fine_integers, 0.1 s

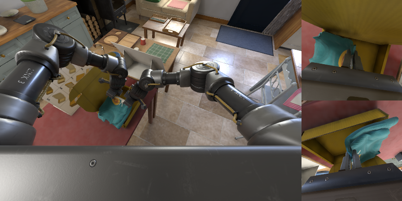R 472 157 133, 14 48 -86, -90 43 9, 8. L 524 255 132, 9 38 -92, 90 -43 -9, 8. Base. Head 0 60. Camera 117 1 776, 50 0 -87, 0 -100 0
47220,15719,13320,-14196,23055,4884,785,52440,25500,13169,-24071,-14879,-4072,784,0,0,0,1,10477

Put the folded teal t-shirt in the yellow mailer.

48642,15026,11601,-14175,23093,4915,775,53854,24808,11448,-24102,-14860,-4118,755,-8,0,3,15,10475
